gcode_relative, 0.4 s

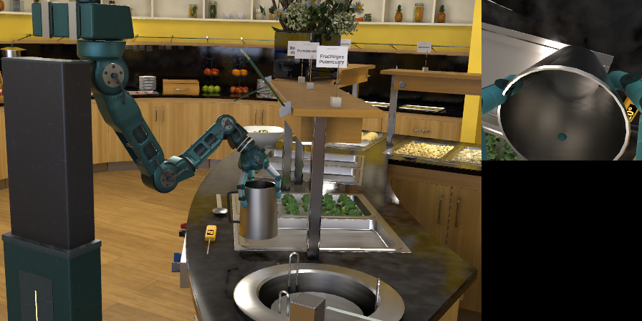R 498 -253 1061, 9 -18 -98, -25 95 -20, 105, tips 0 -59 152, 58 34 153, -49 28 152. Camera -1107 -1103 1568, 85 49 -21, 50 -86 3

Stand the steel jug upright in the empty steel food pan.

G91 G1 X88.9 Y3.1 Z-4.9 A0.1 B-0.1 C6.5 S90.9
M100 (index) -1.0 0.0 0.0
